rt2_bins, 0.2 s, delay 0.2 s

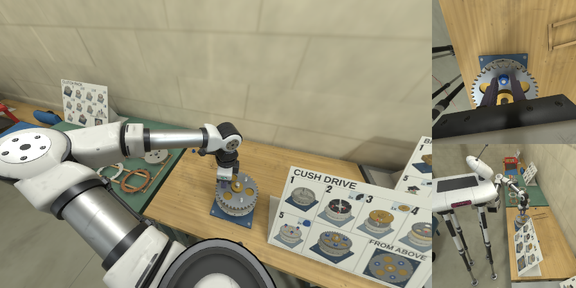R 562 -26 986, 0 0 -100, 99 -13 0, 26. Base. Camera 253 1 1468, 73 1 -68, 1 -100 0

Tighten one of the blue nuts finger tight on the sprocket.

0 128 128 128 128 128 128 255 128 128 128
